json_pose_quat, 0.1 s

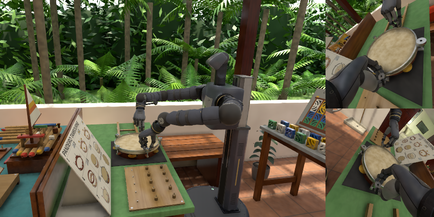R 545 -40 69, 1 5 -100, 14 99 5, 15, tips 14 31 124, 25 61 125, 6 61 125, -10 42 56, -22 42 51. L 533 233 69, 3 -3 -100, -73 68 -4, 15, tips 16 -31 124, 24 -61 125, 5 -60 125, -10 -42 56, -22 -41 51. Base. Camera 651 1300 581, -17 -95 -26, -99 17 4
{"right": {"position": [0.545, -0.040, 0.069], "rotation": [0.003, 0.072, 0.997, 0.023], "gripper": 0.015, "thumb": [0.014, 0.031, 0.124], "index": [0.025, 0.061, 0.125], "middle": [0.006, 0.061, 0.125], "ring": [-0.010, 0.042, 0.056], "little": [-0.022, 0.042, 0.051]}, "left": {"position": [0.533, 0.233, 0.069], "rotation": [0.008, -0.396, 0.918, -0.021], "gripper": 0.015, "thumb": [0.016, -0.031, 0.124], "index": [0.024, -0.061, 0.125], "middle": [0.005, -0.060, 0.125], "ring": [-0.010, -0.042, 0.056], "little": [-0.022, -0.041, 0.051]}, "base": [0.000, 0.000, 0.000]}

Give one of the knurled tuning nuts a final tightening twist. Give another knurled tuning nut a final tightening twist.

{"right": {"position": [0.545, -0.039, 0.070], "rotation": [0.006, 0.195, 0.981, 0.025], "gripper": 0.000, "thumb": [0.018, 0.058, 0.113], "index": [0.022, 0.047, 0.120], "middle": [0.006, 0.048, 0.119], "ring": [-0.010, 0.043, 0.056], "little": [-0.021, 0.041, 0.052]}, "left": {"position": [0.532, 0.234, 0.069], "rotation": [0.005, -0.278, 0.960, -0.022], "gripper": 0.000, "thumb": [0.018, -0.058, 0.113], "index": [0.022, -0.046, 0.119], "middle": [0.006, -0.048, 0.119], "little": [-0.021, -0.041, 0.051]}}
